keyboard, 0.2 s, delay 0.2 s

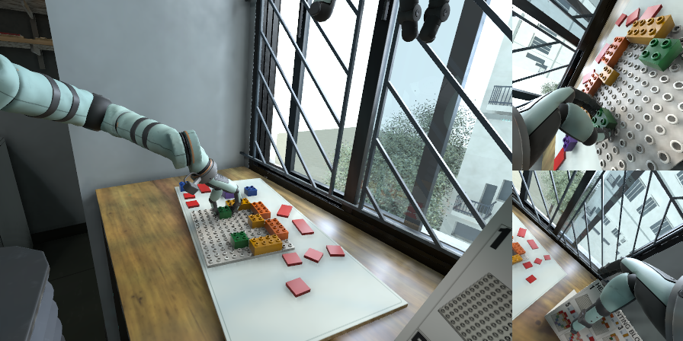R 83 -47 209, 0 100 0, 88 0 48, 81, tips 13 -10 103, 18 89 104, 3 90 105. L -65 325 601, -7 98 17, -92 0 -38, 25, tips 11 -20 104, 19 -57 104, 5 -58 105. Camera 356, 2 33 94, 100 -5 0

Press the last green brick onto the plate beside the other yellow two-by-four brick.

R> d1 w1 L> r5 w1 x12 thumb -4 28 9 index 1 -13 3 middle 0 -13 4
